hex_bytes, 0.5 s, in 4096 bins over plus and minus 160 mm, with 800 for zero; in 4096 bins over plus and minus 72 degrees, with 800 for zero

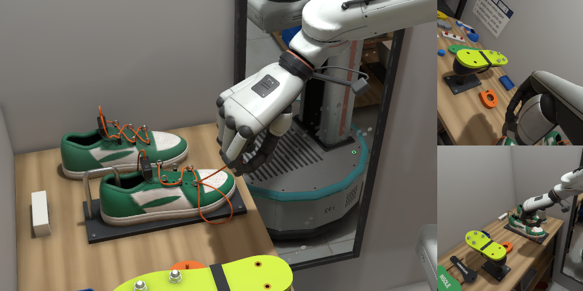R 47 733 850, -18 98 -6, -78 -18 -60, 0, tips 24 57 155, 27 74 157, 9 62 95, -14 59 84, -31 57 77. Base. Camera 918, 0 62 78, 100 0 0

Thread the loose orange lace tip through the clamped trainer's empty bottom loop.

8F36E39B98CE86760EFFF8048197F88047E67F58027FF7FE8067FC8027FE7FD802800800800
